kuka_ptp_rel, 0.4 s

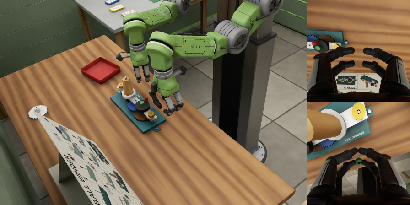R joints -21 -35 68 73 131 133 -96, 387 -78 929, 0 0 -100, -38 -93 0, 0, tips 18 -9 144, 18 7 143, -18 15 146, -18 -14 146. L joints 1 -23 71 66 64 -153 -26, 458 203 998, 0 0 -100, -1 100 0, 18, tips 18 17 131, 18 -17 130, -18 -17 130, -18 17 130. Torso joints 810. Base. Camera 907 908 1780, -37 -65 -67, -82 57 -10

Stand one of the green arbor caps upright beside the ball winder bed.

R: PTP_REL {A1 -5.63, A2 -4.35, A3 -7.75, A4 9.74, A5 1.24, A6 -12.98, A7 13.02}
R: GRIP(0.5)
L: PTP_REL {A1 0.01, A2 0.07, A3 -0.05, A4 -0.04, A5 -0.01, A6 0.02, A7 -0.02}
L: GRIP(17.5)
